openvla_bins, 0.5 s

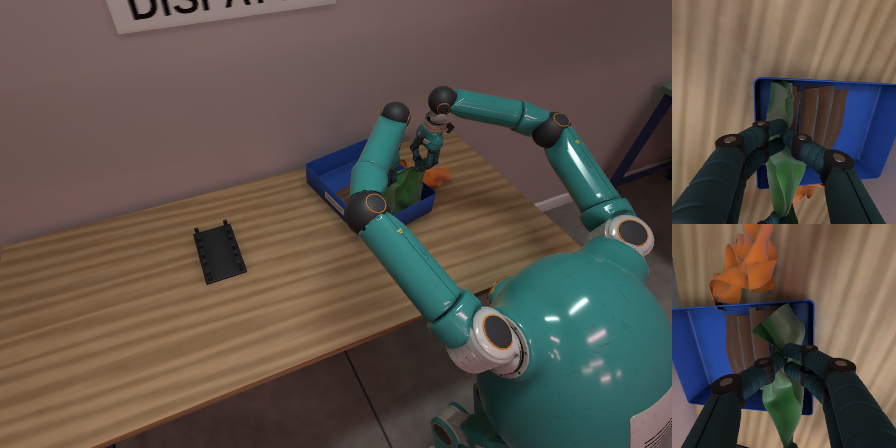R 255 -181 1250, -8 59 81, 55 70 -45, 0, tips 0 -7 146, 12 8 146, -12 7 147. L 124 -120 1185, -8 60 80, -56 -69 46, 0, tips 0 6 146, 12 -6 147, -12 -6 147. Base. Camera 977, 1 -69 -72

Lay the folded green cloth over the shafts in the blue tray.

119 124 145 132 125 129 1 128 128 128 128 128 128 128 128 128 117 125 145 132 125 130 0 128 128 128 128 128 128 128 128 128 128 128 128
